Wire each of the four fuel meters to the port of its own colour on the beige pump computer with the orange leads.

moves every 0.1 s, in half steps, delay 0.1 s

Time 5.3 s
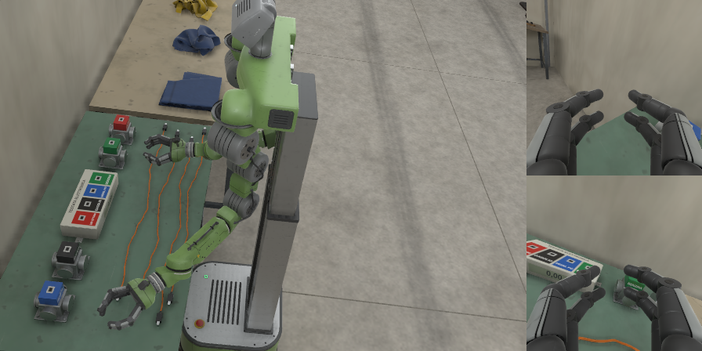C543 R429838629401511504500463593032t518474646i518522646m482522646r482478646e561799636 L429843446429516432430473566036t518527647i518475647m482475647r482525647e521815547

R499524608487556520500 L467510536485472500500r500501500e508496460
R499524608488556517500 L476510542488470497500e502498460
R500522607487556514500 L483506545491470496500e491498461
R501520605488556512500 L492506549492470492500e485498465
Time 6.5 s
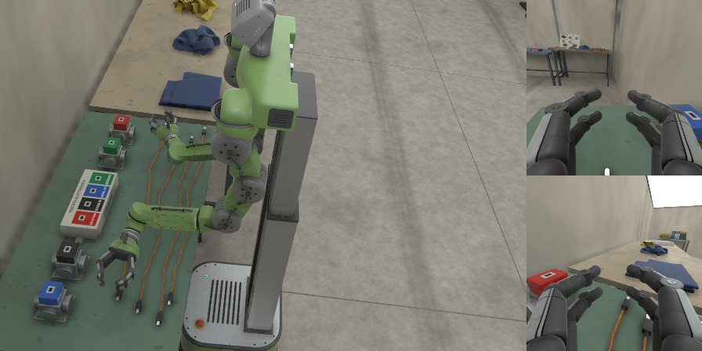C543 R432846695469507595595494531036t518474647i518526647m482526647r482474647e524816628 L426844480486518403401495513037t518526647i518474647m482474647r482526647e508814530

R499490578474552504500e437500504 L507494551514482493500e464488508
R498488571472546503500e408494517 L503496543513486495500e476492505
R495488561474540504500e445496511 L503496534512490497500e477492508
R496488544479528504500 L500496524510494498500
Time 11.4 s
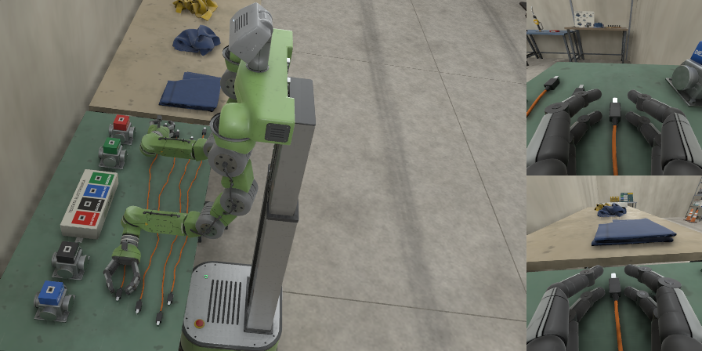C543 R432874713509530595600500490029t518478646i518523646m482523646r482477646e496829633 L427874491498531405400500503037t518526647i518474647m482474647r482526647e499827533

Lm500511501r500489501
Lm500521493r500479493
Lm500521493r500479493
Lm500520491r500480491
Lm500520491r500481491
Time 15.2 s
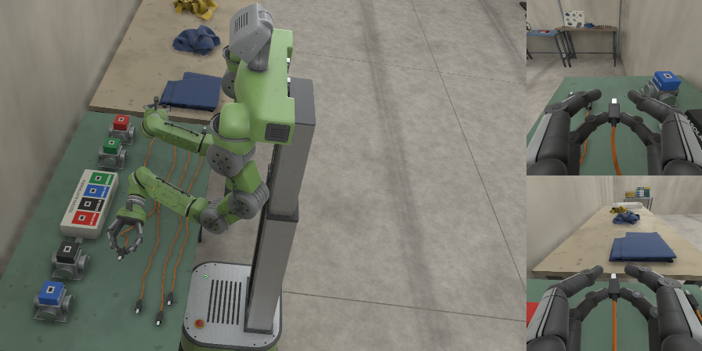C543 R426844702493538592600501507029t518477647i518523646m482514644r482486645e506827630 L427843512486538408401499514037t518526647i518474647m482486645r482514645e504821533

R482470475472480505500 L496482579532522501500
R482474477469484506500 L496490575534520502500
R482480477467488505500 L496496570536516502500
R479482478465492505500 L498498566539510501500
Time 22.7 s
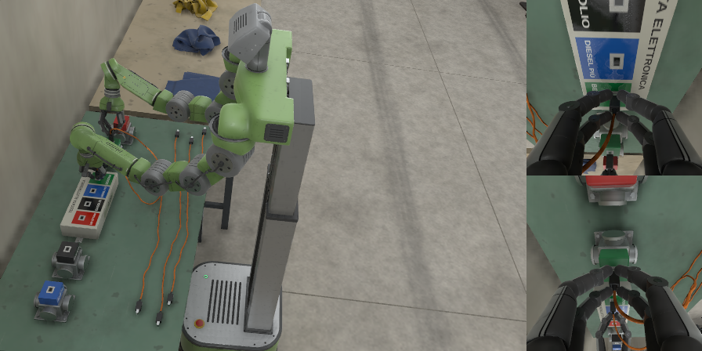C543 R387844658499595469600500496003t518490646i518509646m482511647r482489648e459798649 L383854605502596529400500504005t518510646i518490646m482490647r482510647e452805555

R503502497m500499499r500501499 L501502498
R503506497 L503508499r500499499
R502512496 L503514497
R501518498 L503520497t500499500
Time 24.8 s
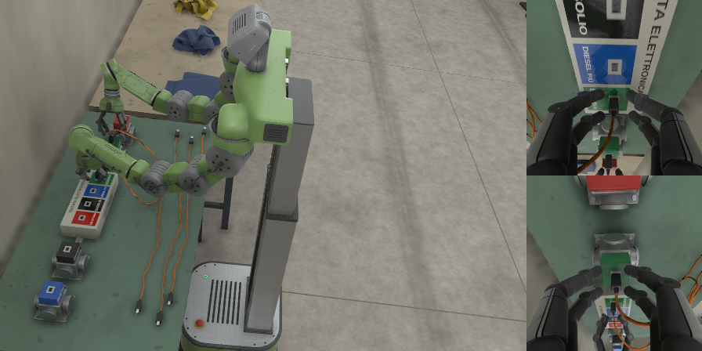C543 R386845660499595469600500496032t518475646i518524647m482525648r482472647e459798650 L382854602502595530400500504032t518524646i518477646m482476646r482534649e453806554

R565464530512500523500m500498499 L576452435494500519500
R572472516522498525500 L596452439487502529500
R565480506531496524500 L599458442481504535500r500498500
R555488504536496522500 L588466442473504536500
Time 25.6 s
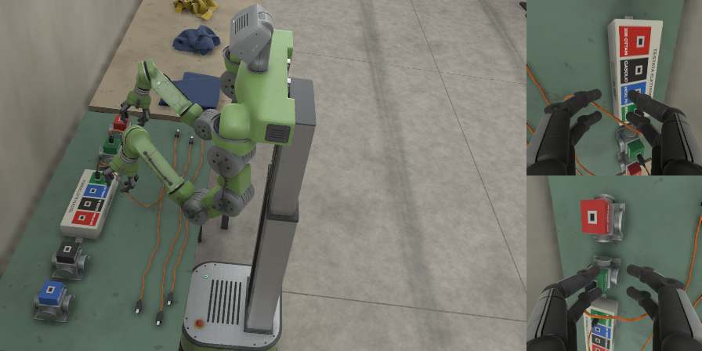C543 R407836669472596503596528506036t518474646i518526647m482526647r482474646e488811639 L411838577464593507408464514036t518526646i518474646m482474646r482526647e490822541

R538498512543496507500 L544494423456506516500
R536500513542496503500 L537498418453504508500
R533500514543498501500 L535500415450500505500
R532502516544498499500 L533502414451498503500
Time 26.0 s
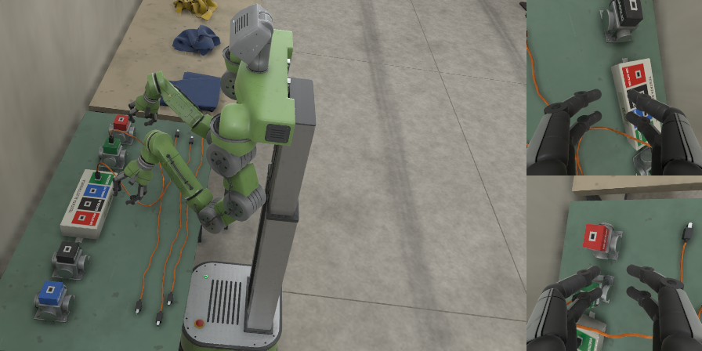C543 R414835673466589530594530519036t518474646i518526647m482526647r482474646e500816633 L420837560453586481414459530036t518526646i518474646m482474646r482526647e503823534

R532504516542500498500 L533502414451498503500
R532506516543500497500 L533502414450500500500
R532508516545500497500 L534504417450498500500
R530508517544500499500 L534506417451494498500
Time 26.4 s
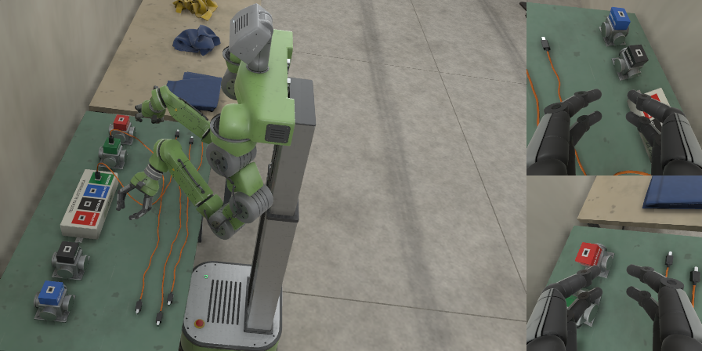C543 R422836677466573559594520529036t518474646i518526647m482526647r482474646e514820629 L427836539452572450414473543036t518526646i518474646m482474646r482526647e514821526

R529508519542500498500 L533506418453488497500
R531510520543502497500 L530504421456484496500
R534514523543504497500 L530506419459478495500
R539516530543506497500 L530508415461470494500
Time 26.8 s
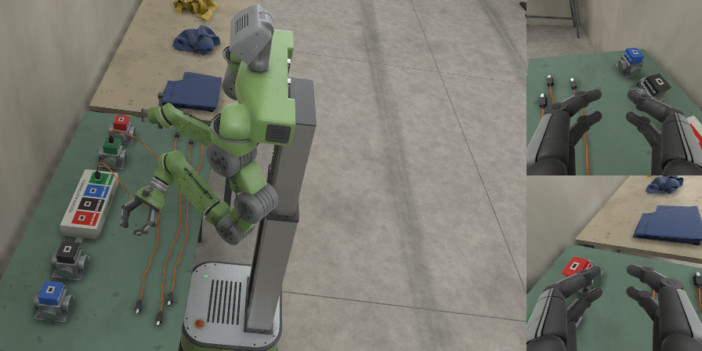C543 R428837682468552579594509533036t518474646i518526647m482526647r482474646e524822629 L434837522459553426410489542036t518526646i518474646m482474646r482526647e520820522

R546522539537514496500 L531514407465466496500
R556530552528526497500 L533524397471462496500
R560544558518536499500 L531542392479462498500
R557560559509540499500 L527564396487464499500
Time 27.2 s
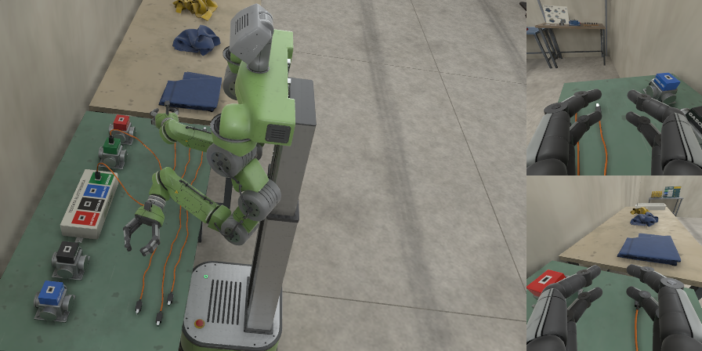C543 R437841690477534591597501524036t518474646i518526647m482526647r482474646e528823628 L441839504478536409403499523036t518526646i518474646m482474646r482526647e521821523

R548572551502536501500 L520580413494470499500
R533578534500528500500 L511586433499480502500
R519570517498516499500 L504576456
R509552508 L502560475502498501500
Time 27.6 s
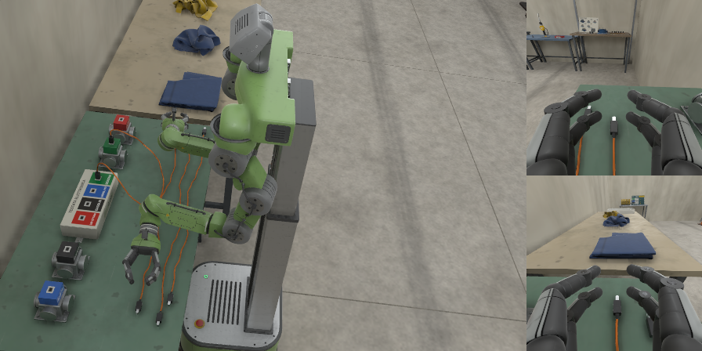C543 R448857701501530595600500499036t518474646i518526647m482526647r482474646e521827627 L446856484500531405400500500036t518526646i518474646m482474646r482526647e520826528

R506530502 L501536487
R503514499 L502516494
L503504499
hold
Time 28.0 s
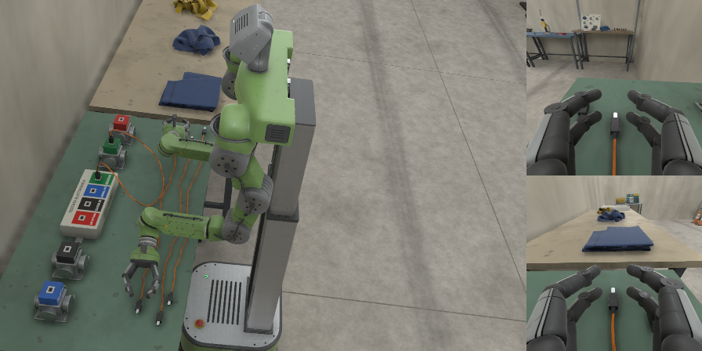C543 R448862702503530595600500497036t518474646i518526647m482526647r482474646e521827627 L446863481500531405400500500036t518526646i518474646m482474646r482526647e520826529

R502498501
hold
hold
L499500502
hold
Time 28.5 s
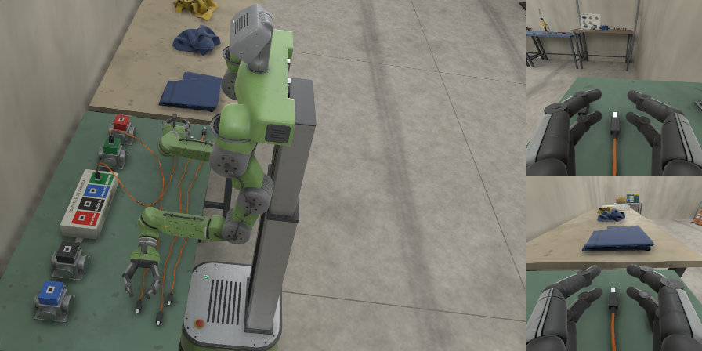C543 R448862702502531595600500497036t518474646i518526647m482526647r482474646e521827627 L446863481500531405400500500036t518526646i518474646m482474646r482526647e520826529

hold
hold
R499518502499502502500 L501516498500502500500
R497536503 L499534497500504500500
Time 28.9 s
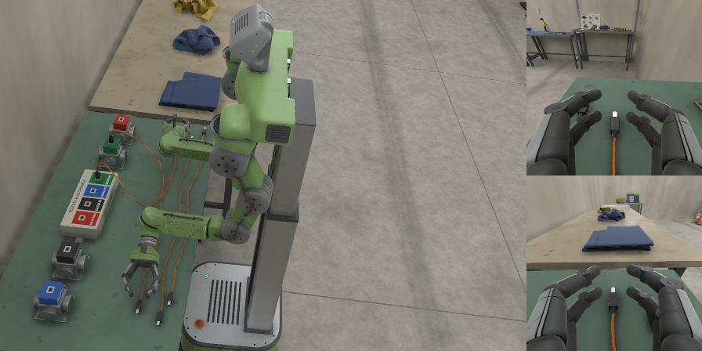C543 R448863702503531595600500497036t518474646i518526647m482526647r482474646e521827627 L445863482499531405400500500036t518526646i518474646m482474646r482526647e520826529

R497542503 L499540497498504499500
R497538503 L501536498
R499532502 L501532498
R500524500 L501524498
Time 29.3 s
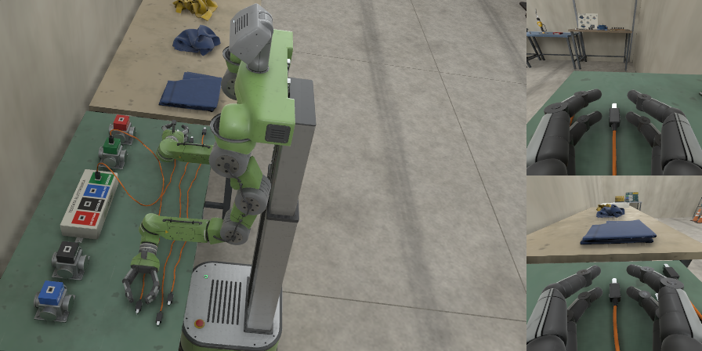C543 R447872703503531595600500496036t518474646i518526647m482526647r482474646e517829628 L445872481498530405400500502036t518526646i518474646m482474646r482526647e518828529

R501514498500500500500 L503514499
hold
hold
hold
Lm500510502r500489501
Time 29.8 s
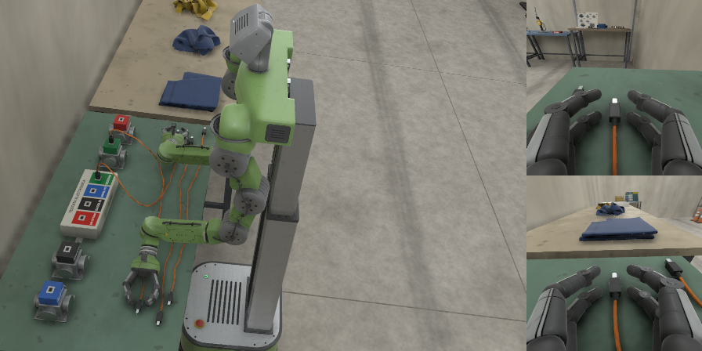C543 R447874703503531595600500496036t518474646i518526647m482526647r482474646e516829628 L445874481498531405400500503036t518526646i518474646m482474646r482526647e518828529

Lm500520493r500479493
Lm500521493r500479493
Lm500520491r500480491
Lm500519491r500481491
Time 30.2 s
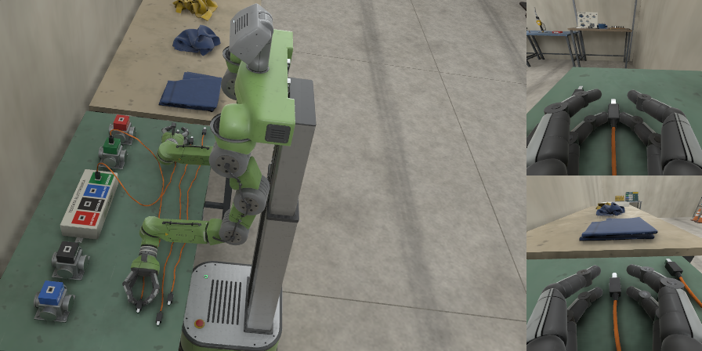C543 R447874703503531595600500496036t518474646i518526647m482526647r482474646e516829628 L445874481498531405400500503036t518526646i518474646m482485644r482514644e518828529

hold
hold
Lr500481491
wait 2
Rm500488501r500510502
Rm500479493r500521493
Rm500479493r500521493
Rm500480491r500520491
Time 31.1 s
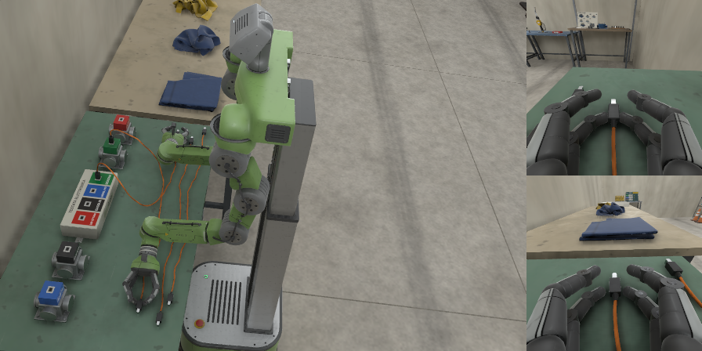C543 R447874703503531595600500496036t518474646i518526647m482514645r482485645e516829628 L445874481498531405400500503036t518526646i518474646m482485644r482514644e518828529

Rm500481491r500519491
hold
Rr500519491
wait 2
R503482499 L502484501
R501464498 L501466503
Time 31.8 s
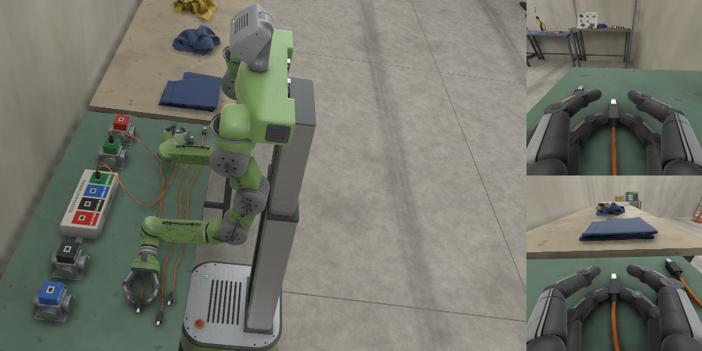C543 R447873703503531595600500496036t518474646i518526647m482514644r482485644e517829628 L445873481498531405400500503036t518526646i518474646m482485644r482514644e518828529

R501448494 L501448507
R503442488 L504442511
R504446486 L502446512
R500458489 L502458512500500500500
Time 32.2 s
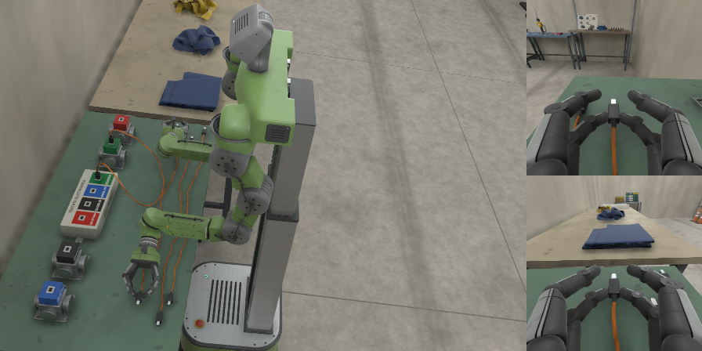C543 R447863701503531595600501497036t518474646i518526647m482514644r482485644e519828628 L445863483497531405400500503036t518526646i518474646m482485644r482514644e520827528

R501476494 L501476507
hold
hold
R500500500
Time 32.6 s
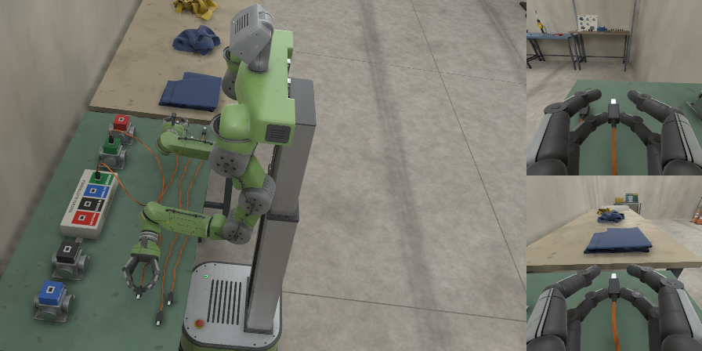C543 R447859700503531595600500497036t518474646i518526647m482514644r482485644e520827628 L445859484497531405400500503036t518526646i518474646m482485644r482514644e521826528

hold
hold
R496486498e500498500 L501480507e503504497
R490470498e493492501 L501458518
R482452497 L503434529502504501500
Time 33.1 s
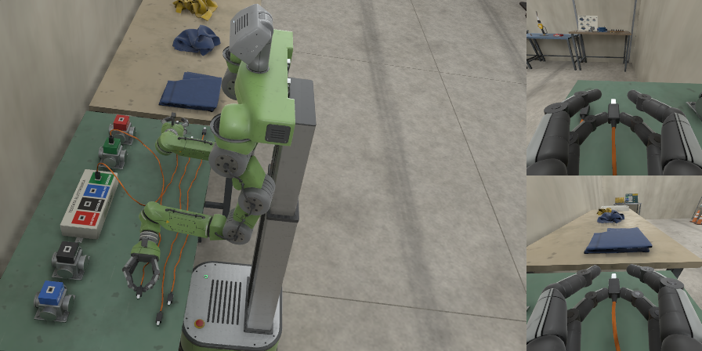C543 R447858700503531595600500496036t518474646i518526647m482514644r482485644e520827628 L445857484497531405400500503036t518526646i518474646m482485644r482514644e521826528

R475442498496500500500 L503418538506510501500e512486488
R470438500484500502500 L498408545513518499500
R465440500475500502500 L490406548520522500500
R465450500471500503500 L482416547525524502500
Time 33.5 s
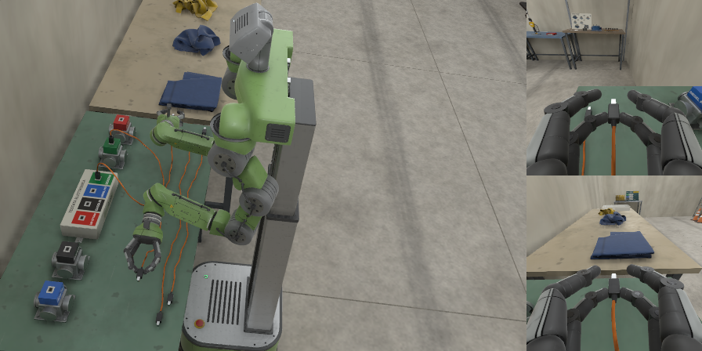C543 R441845699503538592600501496036t518474646i518526647m482514644r482485644e514824629 L445839494488538408401499513036t518526646i518474646m482485644r482514644e524822524

R469464502469500502500 L472430545530524502500
R472474505467500501500 L467444542533522503500
R473478506467500501500 L464454539533518503500
R474482504467500501500 L460464537535516504500
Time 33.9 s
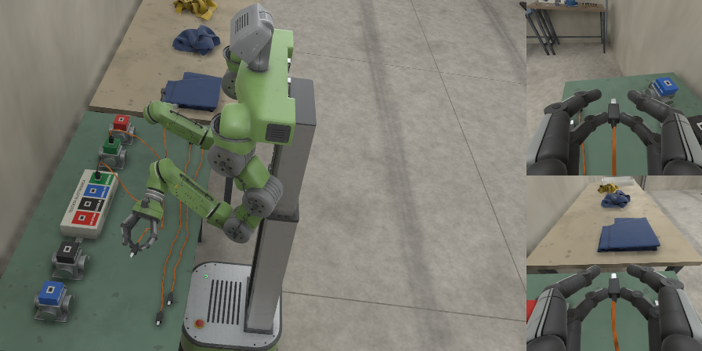C543 R434839699503558581600501496036t518474646i518526647m482514644r482485644e504821631 L438826503473556422404493528036t518526646i518474646m482485644r482514644e520819526

R473484502469500502500 L456472538538512503500
R473486502469500502500 L451480538540508504500
R472488503468500504500 L447484536540506502500
R472490503468500504500 L445490537539504500500
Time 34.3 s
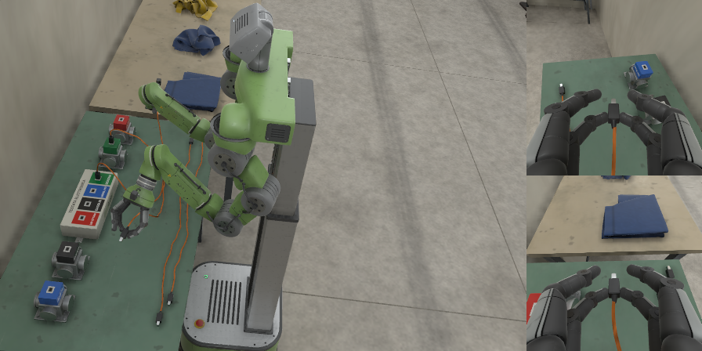C543 R429837699502573568600500496036t518474646i518526647m482514644r482485644e496818634 L429821511466572440407483532036t518526646i518474646m482485644r482514644e512818529

R472492503467500501500 L443494536539502500500
R472494503467500501500e472484520 L443496536539500500500e440474507
R472494503468500504500 L443496536541500500500
R473496502468500504500 L443498536541502500500
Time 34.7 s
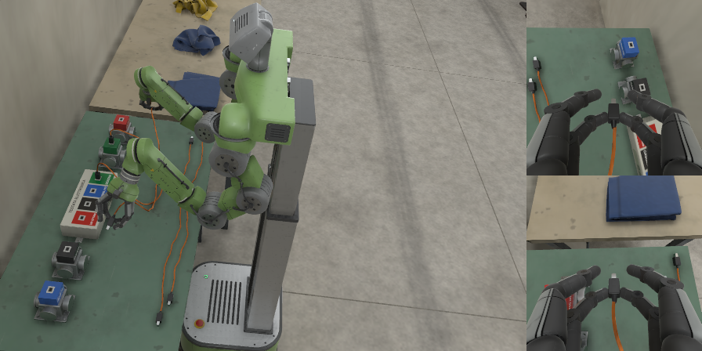C543 R422836700501587549600501496036t518474646i518526647m482514644r482485644e486812640 L416821519466586463407475527036t518526646i518474646m482485644r482514644e498813532

R473498502467500501500 L443500536541502500500
R473500502467498501500 L443500536540500498500
R471500503469500502500 L442500538540498493500
R471502503468500504500 L442500538539498491500
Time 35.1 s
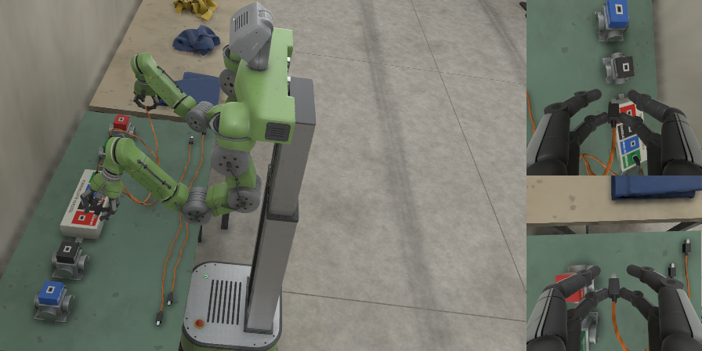C543 R415836700500597524600501496036t518474646i518526647m482514644r482485644e476804650 L402821529468594493407469518036t518526646i518474646m482485644r482514644e481809531

R471502501468500504500 L440500539540496489500
R473502502468500504500 L435502546537496485500
R471502501469500502500e469462541 L429508550535496480500
R468502499469500502500 L427528553529498478500
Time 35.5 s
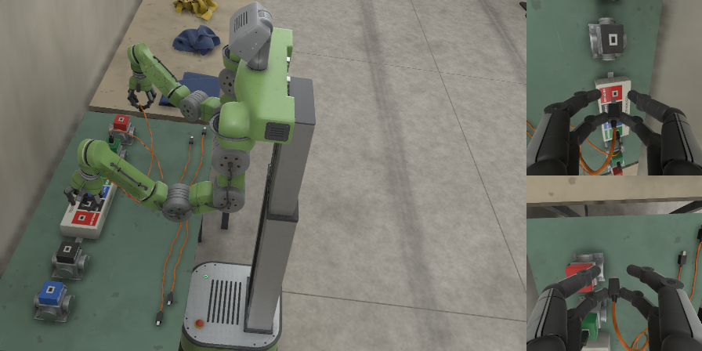C543 R409837700499600501600501496036t518474646i518526647m482514644r482485644e469797658 L389821539477596518403476509036t518526646i518474646m482485644r482514644e464804529

R464502498468500504500 L431550555524498475500
R457504499468500504500 L454580546515498476500
R451504498471500503500 L480600531507498479500
R449508498477500503500 L504604517502498486500
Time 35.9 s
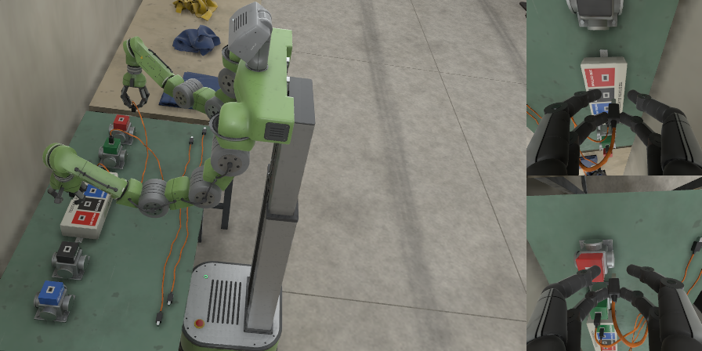C543 R400839699498597478600501496036t518474646i518526647m482514644r482485644e460790668 L376834550495595532400493505036t518526646i518474646m482485644r482514644e451805530

R452512495486500503500 L516592509501498494500
R463514495 L524570504
R476512496 L524544500500500500500
R488508497501500503500 L517522496
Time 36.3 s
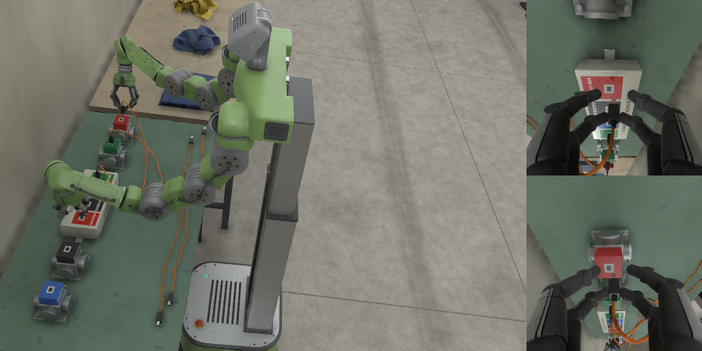C543 R390842698498595469600500496036t518474646i518526647m482514644r482485644e453786672 L379851552499595532400498504036t518526646i518474646m482485644r482514644e455811531

L508508497
hold
hold
hold
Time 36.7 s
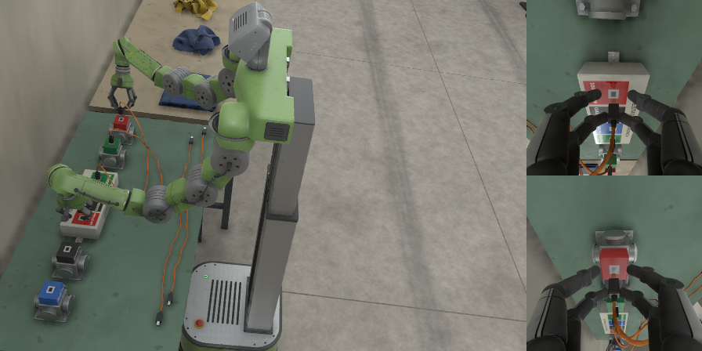C543 R389842698497595469600501496036t518474646i518526647m482514644r482485644e453786672 L380853552500595532400498505036t518526646i518474646m482485644r482514644e456812531

hold
R504496495
L504498495
hold
hold
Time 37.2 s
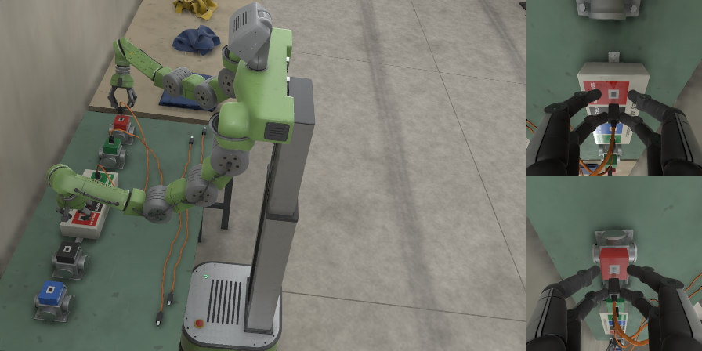C543 R389842698497595469600502496036t518474646i518526647m482514644r482485644e453786672 L380853552500595532400498505036t518526646i518474646m482485644r482514644e456812531

hold
R505506498498500499500 L501508498
R506514496496500498500 L501516498
R505516498 L503516499
R503512497 L503514499
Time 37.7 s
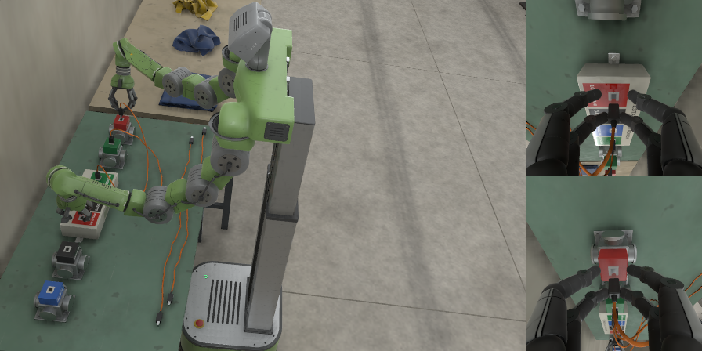C543 R389844698498595468600501496036t518474646i518526647m482514644r482485644e453786672 L380854552500595532400498505036t518526646i518474646m482485644r482514644e456812531

R503510499 L503512497
R503510497 L503510497
R502510496 L503510499
R502512496 L501514498
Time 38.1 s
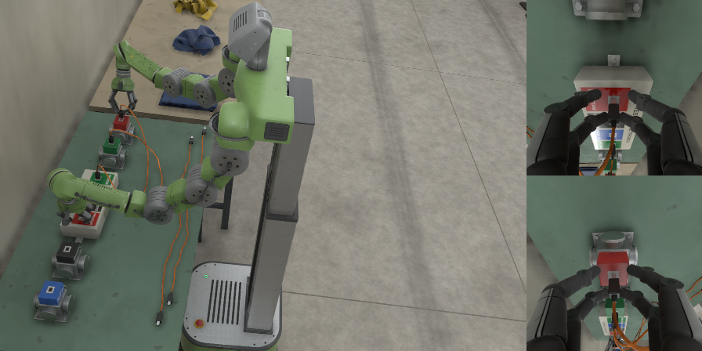C543 R389847698498594467600501496036t518474646i518526647m482514644r482485644e453787672 L380858552500595532400498505036t518526646i518474646m482485644r482514644e457813531

R502514496 L501516498
R502518496 L503518499
L502516501
R502512496
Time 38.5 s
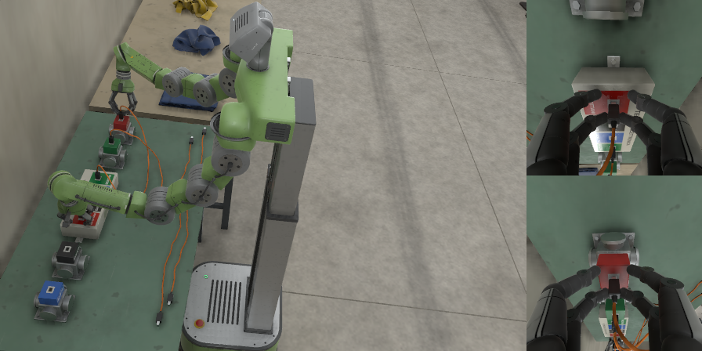C543 R389849698497594467600501496036t518474646i518526647m482514644r482486644e452787673 L380859552499595532400498505036t518526646i518474646m482486643r482514644e456813531

L503510499
hold
Rt500502500i500497500m500506503r500494503 Lt500498500i500503500m500493504r500505503
R504504495t500504500i500495500 L504504502t500496500i500505500
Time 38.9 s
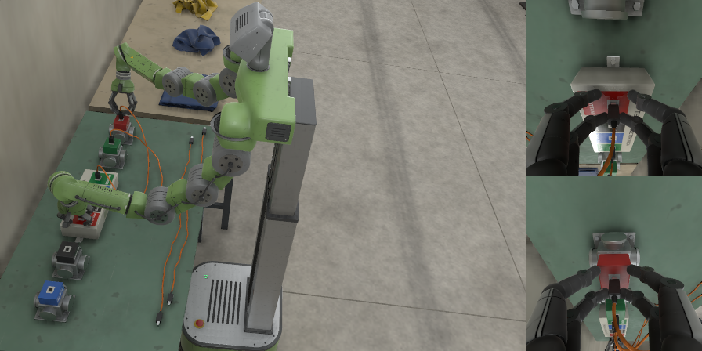C543 R389849698497594467600501496036t518474646i518526647m482514643r482486644e452787673 L380859552499595533400498505036t518526646i518474646m482486643r482514644e456813531

R504498495i500495500 L507498503t500496500m500494503
R503484497500500500500t500504500i500495500 L506484502t500496500i500505500
R506480496t500504500i500495500 L505482498t500496500i500505500
R506478496t500504500i500495500 L503480497500500500500t500496500i500505500r500501500
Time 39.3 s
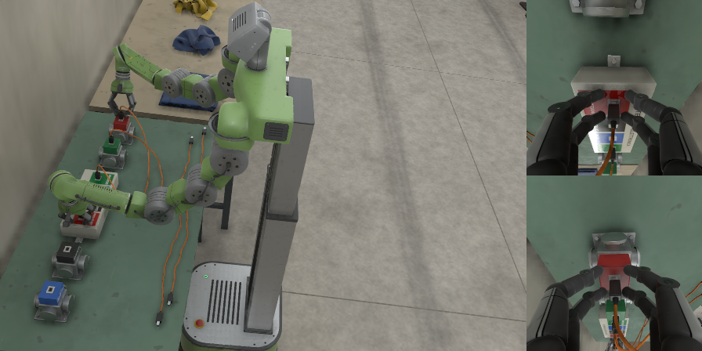C543 R389849698498594467600500496027t518478646i518521647m482519646r482480646e453788672 L380859553500595532400498504027t518521646i518479646m482479647r482518647e457813531

R503480497t500504500i500495500 L503480497t500496500i500505500
R502482496t500504500i500495500 L501482498499500497500t500496500i500505500
R502486496t500504500i500495500 L501486498t500496500i500505500
R503490497501500498500t500504500i500495500 L501490498t500496500i500505500
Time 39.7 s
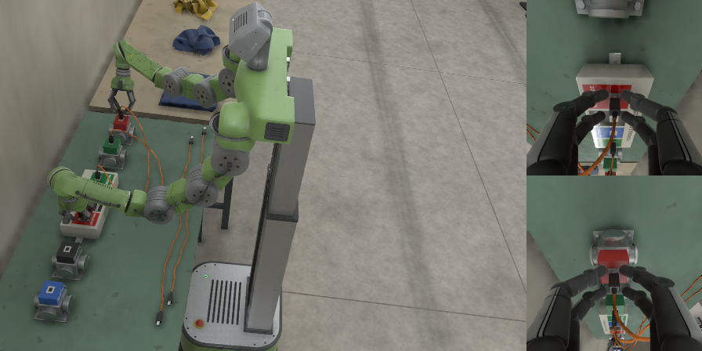C543 R389845697498594467600501496015t518483646i518515647m482519646r482480646e453786672 L381855552500595532400499504016t518516646i518485646m482479647r482519647e456812531

R503492499t500504500 L503494497t500496500
Rt500504500 Lt500497499i500505498m500506498r500494498
Rt500503499i500494497m500493498r500507498 Lt500486493i500521489m500524490r500476490
Rt500514493i500477488m500476490r500525490 L503498499t500499500i500500501m500504500r500496500
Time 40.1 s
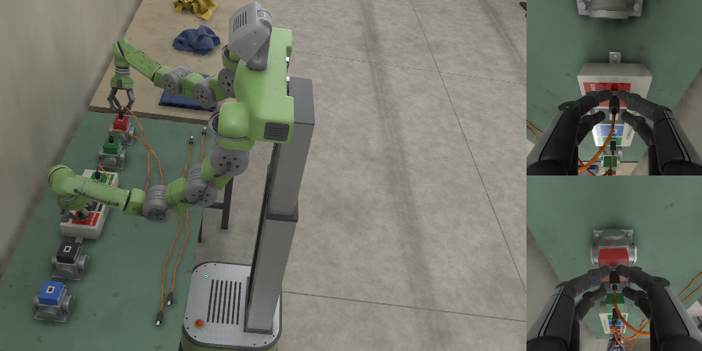C543 R389844698499594467600500496006t518488646i518510647m482519646r482480646e452786672 L380854552501595531400500504006t518511646i518490646m482480646r482518646e456812531

Rt500501501i500501501m500497501r500504501 Lt500502502i500495503m500499503r500501503
Ri500506503m500501503r500499503 Lt500499500i500503499m500501500r500498500
Rt500502499i500497499m500498500r500502500 Lt500495499i500508497m500507498r500493498
Rt500506497i500491496m500493497r500507497 Lt500494497i500510496m500509496r500492496
